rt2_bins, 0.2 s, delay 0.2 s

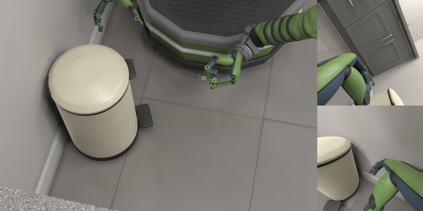R 326 -286 289, 46 18 -87, 27 -96 -6, 118, tips 15 -28 141, 23 110 144, 6 110 144. L 508 18 341, 44 -90 4, -90 -44 6, 0, tips 22 -48 91, 15 -41 143, 7 -33 81. Camera 1371 168 1706, -47 -16 -87, -23 97 -6

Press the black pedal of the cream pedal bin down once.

0 128 128 128 128 128 128 0 128 128 128 128 128 128 128 128 128 128 119 122 149 112 116 255 128 128 128 128 128 128 128 128 128
